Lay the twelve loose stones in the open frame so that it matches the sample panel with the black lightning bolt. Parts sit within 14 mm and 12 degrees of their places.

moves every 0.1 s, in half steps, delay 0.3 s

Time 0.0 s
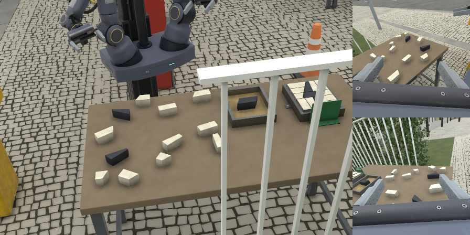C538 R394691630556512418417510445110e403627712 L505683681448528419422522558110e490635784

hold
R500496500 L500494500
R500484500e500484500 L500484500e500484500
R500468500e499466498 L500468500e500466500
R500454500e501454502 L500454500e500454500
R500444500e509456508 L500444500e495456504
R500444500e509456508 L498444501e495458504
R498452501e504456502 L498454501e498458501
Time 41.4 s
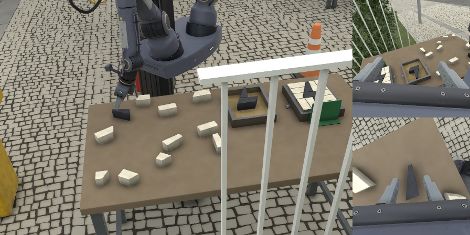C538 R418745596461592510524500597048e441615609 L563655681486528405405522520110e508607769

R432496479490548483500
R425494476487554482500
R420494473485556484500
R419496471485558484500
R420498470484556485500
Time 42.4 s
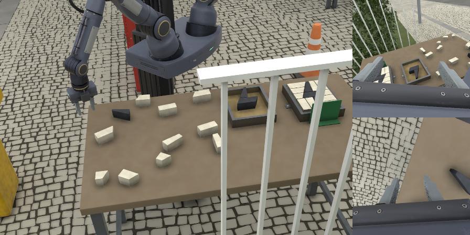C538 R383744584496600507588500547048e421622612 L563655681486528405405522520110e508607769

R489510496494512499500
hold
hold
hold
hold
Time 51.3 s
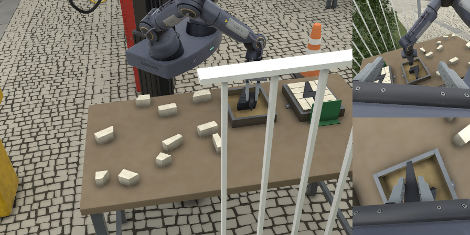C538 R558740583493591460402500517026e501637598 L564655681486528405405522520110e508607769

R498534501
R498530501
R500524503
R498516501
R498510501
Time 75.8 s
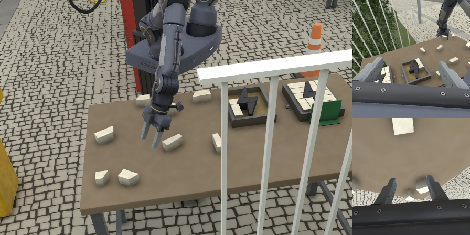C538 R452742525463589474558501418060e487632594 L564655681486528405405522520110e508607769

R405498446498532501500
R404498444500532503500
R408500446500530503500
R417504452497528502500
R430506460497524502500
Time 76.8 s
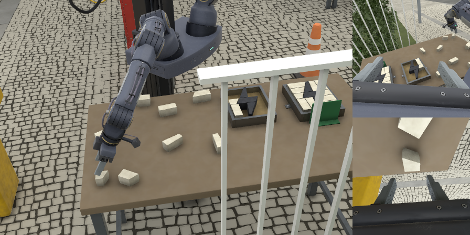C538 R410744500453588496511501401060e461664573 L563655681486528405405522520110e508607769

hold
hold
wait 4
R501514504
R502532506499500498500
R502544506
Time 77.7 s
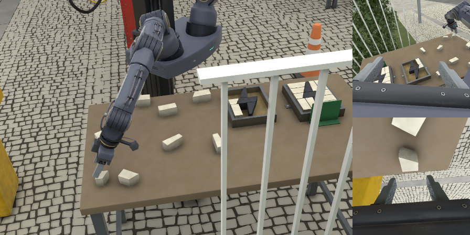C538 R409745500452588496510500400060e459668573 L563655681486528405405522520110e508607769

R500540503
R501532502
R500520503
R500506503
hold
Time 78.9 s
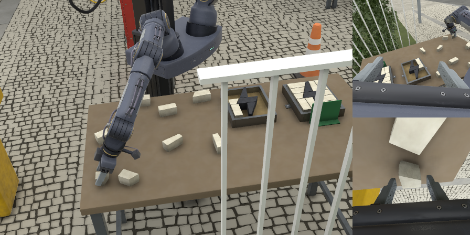C538 R409756500453588496510500400060e459674572 L563655681486528405405522520110e508607769

hold
hold
hold
hold
hold
hold
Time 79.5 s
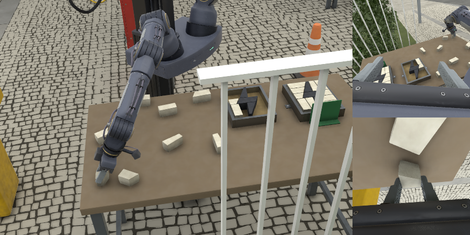C538 R409756500453588495510500400037e459674572 L563655681486528405405522520110e508607769

R500484503
R500466503500498500500
R504442502500490500500
R514428509500478500500
R541426522500464500500
R566438538500454500500
R588460552500448500500
R594480560500446500500
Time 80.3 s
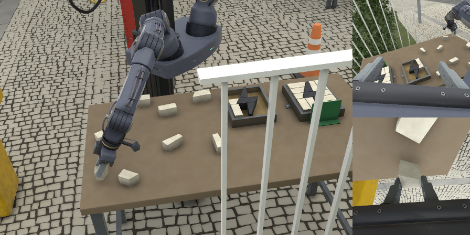C538 R410747500453588492517500401037e461664573 L563655681486528405405522520110e508607769

R598492562500446500500
R597496560500446500500
R600498560502446499500
R599500559503448500500
R603498561500448500500
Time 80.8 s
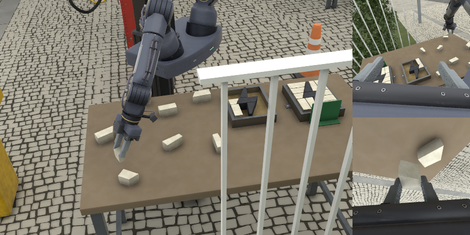C538 R432738512461588471559499419037e473636586 L564656681486528405405522520110e508607769

R601498562500446500500
R601498562500446500500
R601498562500446500500
R604498562500446500500
R600498560500448500500
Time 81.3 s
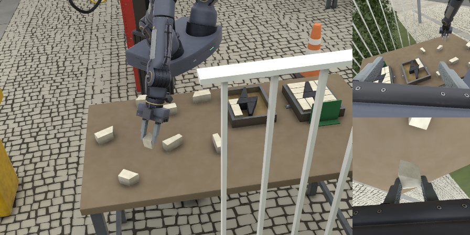C538 R457738527479588457589499455037e479623599 L564655681486528405405522520110e508607769

R601500562500448500500
R599500563502448499500
R599498563502446499500
R602498564500446500500
R605498567500446500500
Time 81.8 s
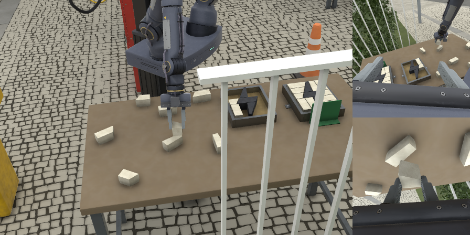C538 R484738542501587451600500502037e484617608 L564655681486528405405522520110e508607769

R602498566500446500500
R600498568500446500500
R600498568500446500500
R600498568500446500500
R599498566502446499500
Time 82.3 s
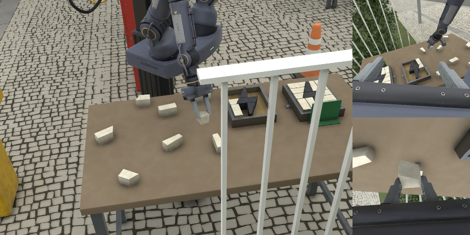C538 R510738559523588458588500547037e486615613 L564656681486528405405522520110e508607769

R597498567502446499500
R597498567499446498500
R597500570500446500500
R597500570500446500500e484538442
R596498568502446499500
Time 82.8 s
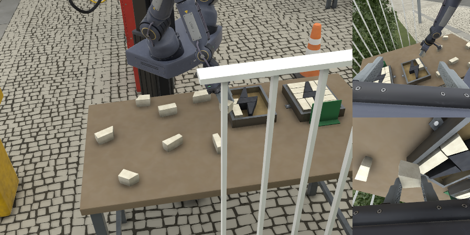C538 R536738575540588473556500583037e486615612 L564656681486528405405522520110e508607769

R595496567500448497500
R581498559500454497500
R569502553500460500500
R549504539500472500500
R533506528502480499500
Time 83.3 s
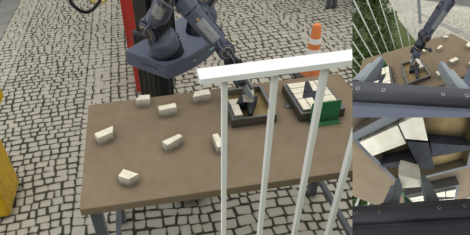C538 R561738592548588494512500599037e483626598 L564655681486528405405522520110e508607769

R516504515
R505502506500496500500
hold
hold
hold
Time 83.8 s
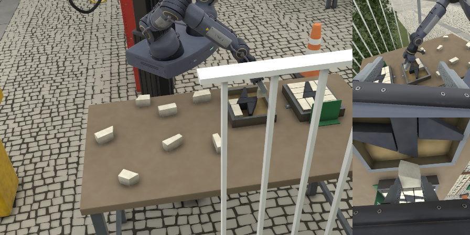C538 R573739601548588506488500599037e487636590 L564656681486528405405522520110e508607769

hold
R497498500
hold
R496498501
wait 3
R499512498
R499524498500498500500
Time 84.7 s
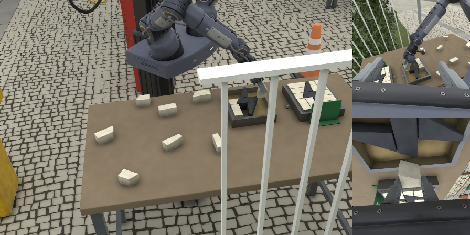C538 R573739601548588506488500599037e487636591 L564655681486528405405522520110e508607769

R497534500
R497534500
R498534501
R500530503
R498524501
R498516501
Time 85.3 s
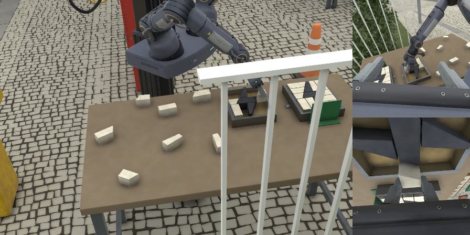C538 R573746601548588506487500599037e490639589 L564656681486528405405522520110e508607769

R498510501
R498506501500500500511
hold
hold
R498498501
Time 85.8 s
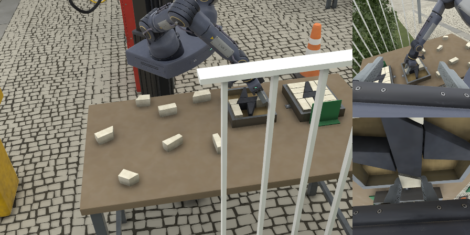C538 R573752601548588506487500599037e494642590 L564656681486528405405522520110e508607769

hold
hold
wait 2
R498476501
R493454500
R464444499499500508500
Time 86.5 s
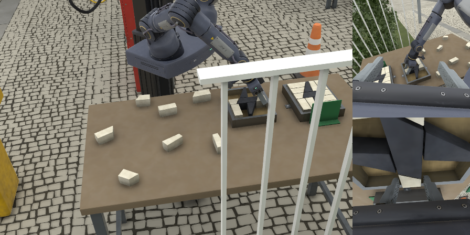C538 R573752601547588507487500599048e494642590 L564656681486528405405522520110e508607769

R433454500497498520508
R406472500496496525500
R390488500496496528500
R380498497496496528500e447470509
R379500498495496531500e450472510
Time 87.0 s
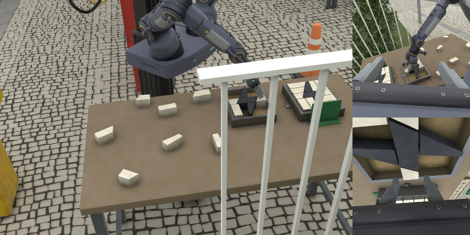C538 R566743601542591506486500599048e486636590 L564655681486528405405522520110e508607769

R379502498495496531500
R379500498494496529500
R379500498494496529500
R382500498494496529500
R379500498494496529500
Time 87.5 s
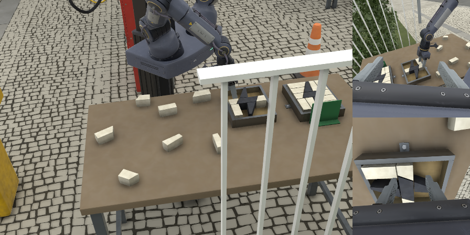C538 R537742600518598503483500598056e473627594 L564655681486528405405522520110e508607769

R379498498494496529500
R379498498494496529500
R380498497494496529500
R380498497494498529500
R383500497494498529500
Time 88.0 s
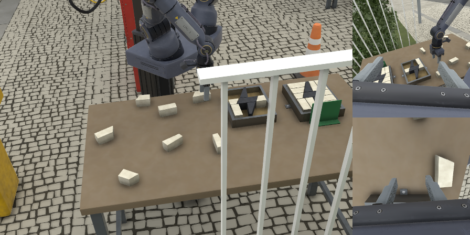C538 R507742599493600498479500598056e465620599 L564655681486528405405522520110e508607769

R396502498493498528500
R416506498494496522500e494504492
R440512500495498516500e499512486
R460516500498498511500e507516482
R480512500
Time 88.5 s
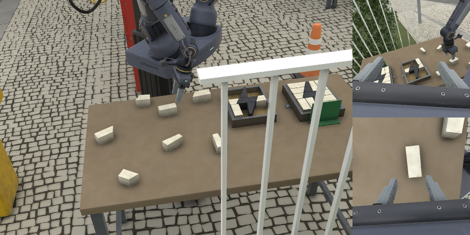C538 R477742598469595493477500597056e460617603 L564655681486528405405522520110e508607769

R493502500500500503500
hold
hold
R501500502
hold
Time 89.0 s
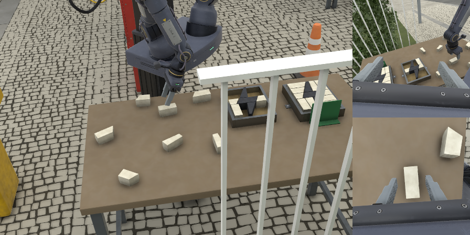C538 R468745598461592490475499597056e460619600 L564655681486528405405522520110e508607769

R501510502
R503528500497500500500
R503538500
R501534502
R498526501
R498518501
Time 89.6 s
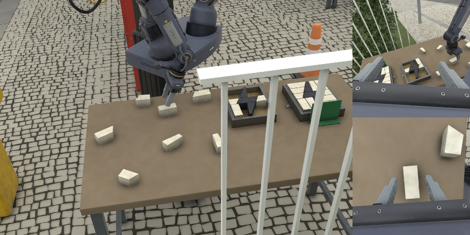C538 R468747598461591490475500597056e463621598 L564655681486528405405522520110e508607769

R498512501
hold
hold
hold
R501498502500500500460
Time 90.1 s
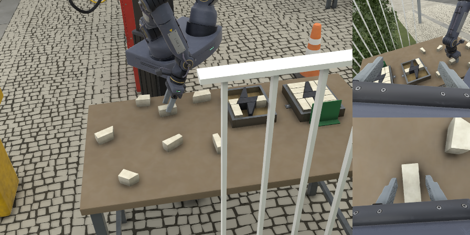C538 R468754598461591489475501597056e467627593 L564655681486528405405522520110e508607769

R501498502500500500460
R500498500500500500460
R498500501500500500460
R498500501500500500462
hold
hold
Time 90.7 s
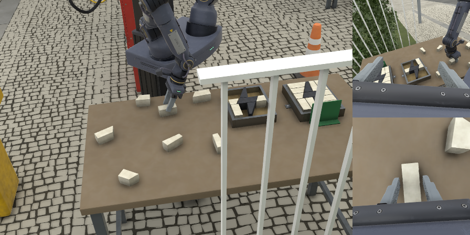C538 R469754598461591489475501597038e467627593 L564655681486528405405522520110e508607769

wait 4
R498486501
R498468501500498500500
R504448502500492500500
R514432502500484500500
R542432506498472501500
R571440512498462501500
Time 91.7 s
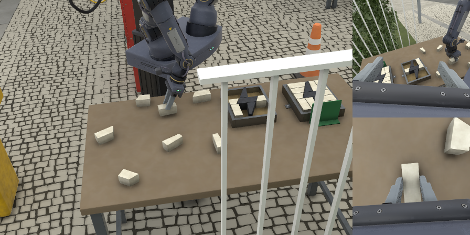C538 R469752598461591490475500597033e465625595 L564656681486528405405522520110e508607769

R596460516500458500500
R606478516500458500500
R610492518500456500500
R608498517500456500500e564524482
R610498518500456500500
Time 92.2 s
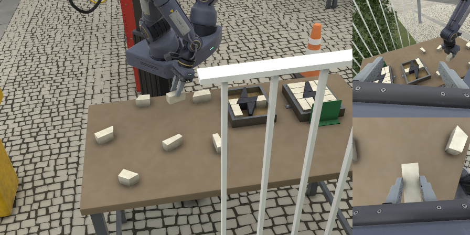C538 R481737600464591479451501587033e464615605 L564655681486528405405522520110e508607769

R610498518500458500500
R609498519500458500500
R609498519499458498500
R609498519499458498500
R612498519502456499500
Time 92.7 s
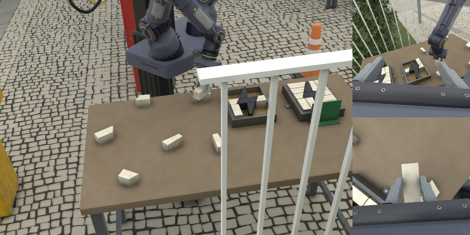C538 R510736604474591468422500562033e482621602 L564655681486528405405522520110e508607769

R609498519500458500500
R610498520499458498500
R608498522499458498500e552532509
R608498522500458500500
R593500518500462500500
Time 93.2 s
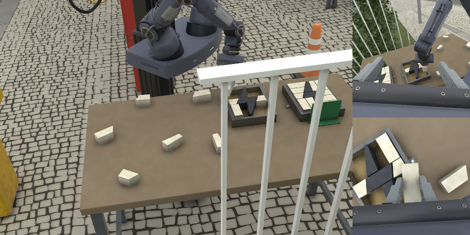C538 R539736609488591460404500529033e498628604 L564656681486528405405522520110e508607769

R578500514502468499500
R558504511500476497500
R539506509499484498500
R519504506500490500500
hold
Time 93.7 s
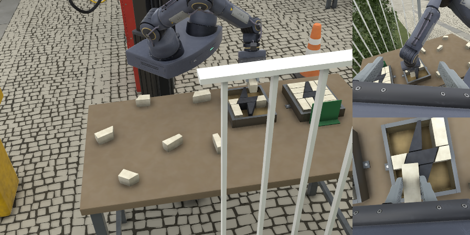C538 R564737614502591459400500495033e510635606 L564656681486528405405522520110e508607769

hold
hold
R496510501499502498500
R493524500
R493534500
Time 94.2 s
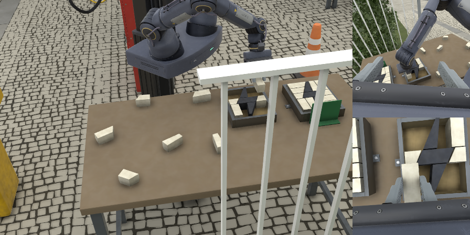C538 R570738615505591459401500487033e512638607 L564655681486528405405522520110e508607769

R496534501
R498532501
R498530501
R497524500
R498518501e508518494
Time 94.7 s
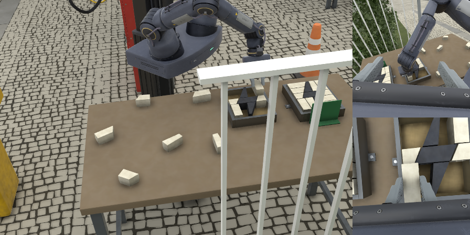C538 R569744615505591459401500488033e515641607 L564656681486528405405522520110e508607769

R498510501
R497506500500500500511
hold
hold
hold
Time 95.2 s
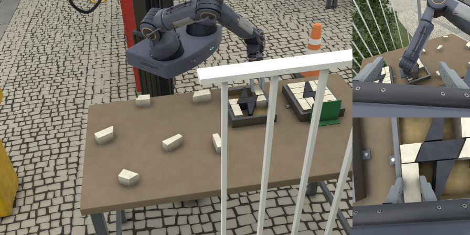C538 R569751615505591459401500488033e518645606 L564655681486528405405522520110e508607769

hold
hold
hold
hold
hold
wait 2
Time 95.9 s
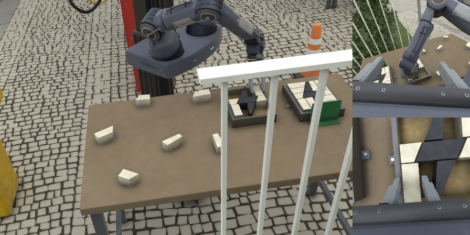C538 R569751614505591459401500488044e518645606 L564656681486528405405522520110e508607769

hold
R498480501
R497460502
R488436504
R478428507
R468424511
R462430513
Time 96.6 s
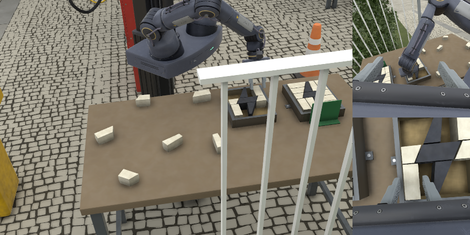C538 R569746615505591459401500488044e516643607 L564656681486528405405522520110e508607769

R464444512
R470460510
R482478506
hold
R497498500
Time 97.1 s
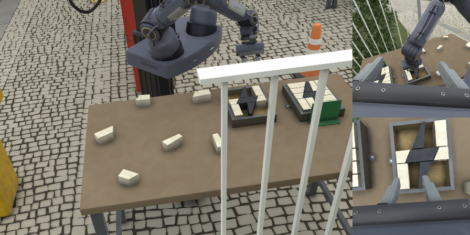C538 R561729618506591459401500487044e506630608 L564656681486528405405522520110e508607769

hold
B499500499
B493496490
B482490473
B470483454
B461479442
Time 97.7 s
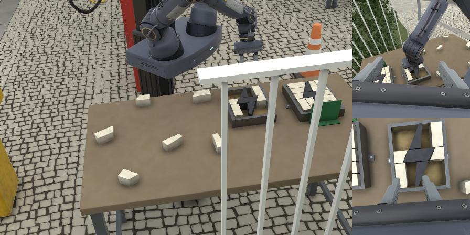C538 R560727618505591459401500488044e503628608 L564656681486528405405522520110e508607769

B458477437
B460478440
B466481449
B477488466
B490495485
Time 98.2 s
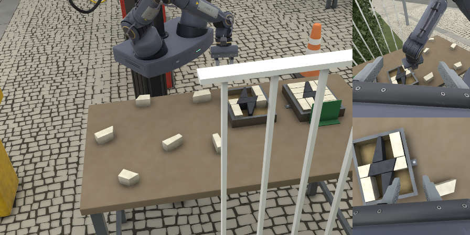C538 R528727610499591458400500503044e471628609 L541655672472528408409522535110e500607767

hold
hold
R500500500
hold
hold
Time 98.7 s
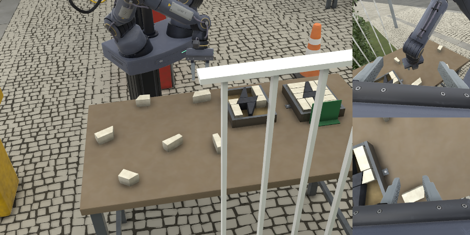C538 R507727607495591459401500514044e450628612 L527655667462528412413522544110e496607766

hold
hold
R481502494502504499516
R462504486504508499500
R442506476506514498500
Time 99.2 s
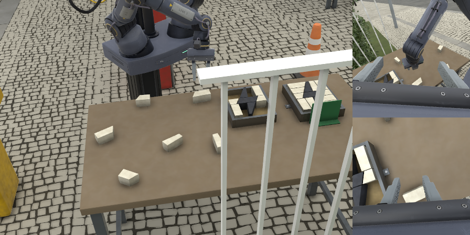C538 R507727607494591459401500514044e450628612 L527656667462528412413522544110e496607766

R429508468509516498500
R414512462509520498500
R403514457510522497500
R398514456512524496500
R398512456512524496500e418492497
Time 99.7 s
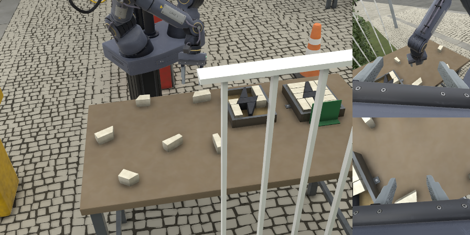C538 R495729601492593464403500523060e442626611 L527656667462528412413522544110e496607766

R401514457509524496500e420494500
R403514457509524496500
R402514456511524494500
R399512455511524494500
R401512457510524493500
